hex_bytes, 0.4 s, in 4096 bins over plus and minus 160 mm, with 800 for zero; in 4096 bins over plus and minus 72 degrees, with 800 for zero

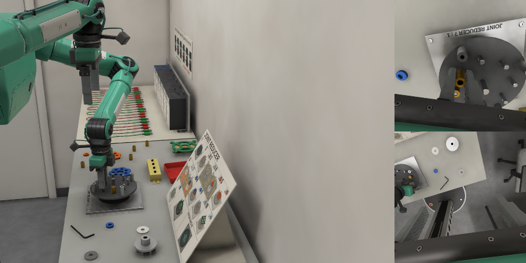R -268 333 1111, 0 100 0, 6 0 -100, 110. L -326 759 1410, 0 100 -1, 16 1 99, 15. Base. Camera 843, 0 37 93, 100 -1 0

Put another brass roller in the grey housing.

80080080080080080000080B7F787C800800800FEE800800800
